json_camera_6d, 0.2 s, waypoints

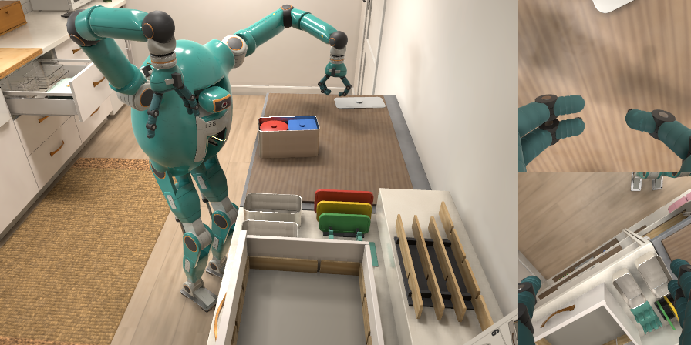R -220 -133 1104, 3 83 55, 59 -46 66, 126, tips 0 -75 146, 12 74 147, -12 74 147. L 320 -330 1842, 2 83 55, 89 24 -39, 36, tips 0 28 129, 12 -26 131, -12 -26 130. Base. Camera 1731, -3 -83 -55
{"right": {"position": [-0.220, -0.133, 1.104], "rotation": [-0.804, -0.309, 0.509, 0.595, -0.458, 0.661], "gripper": 0.126, "thumb": [0.000, -0.075, 0.146], "index": [0.012, 0.074, 0.147], "middle": [-0.012, 0.074, 0.147]}, "left": {"position": [0.320, -0.330, 1.842], "rotation": [0.461, -0.499, 0.734, 0.887, 0.239, -0.395], "gripper": 0.036, "thumb": [0.000, 0.028, 0.129], "index": [0.012, -0.026, 0.131], "middle": [-0.012, -0.026, 0.130]}, "base": [0.000, 0.000, 0.000]}

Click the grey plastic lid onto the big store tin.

{"right": {"position": [-0.220, -0.133, 1.104], "rotation": [-0.804, -0.310, 0.508, 0.595, -0.457, 0.661], "gripper": 0.126, "thumb": [0.000, -0.075, 0.146], "index": [0.012, 0.074, 0.147], "middle": [-0.012, 0.074, 0.147]}, "left": {"position": [0.357, -0.346, 1.875], "rotation": [0.529, -0.483, 0.698, 0.848, 0.271, -0.455], "gripper": 0.036, "thumb": [0.000, 0.027, 0.130], "index": [0.012, -0.026, 0.131], "middle": [-0.012, -0.026, 0.130]}, "base": [0.000, 0.000, 0.000]}
